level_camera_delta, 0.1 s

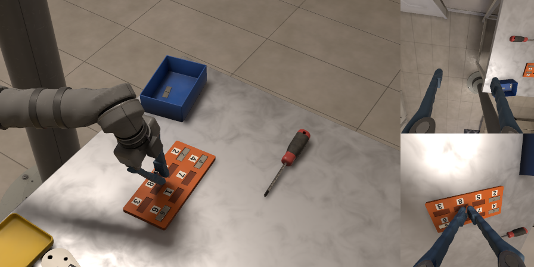R -104 1042 867, 24 96 16, 44 -26 86, 2. L 242 784 1292, 0 100 0, -61 0 -79, 124. Camera 1886, -1 73 69, 100 2 0

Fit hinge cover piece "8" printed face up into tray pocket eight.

R500507502500500500498
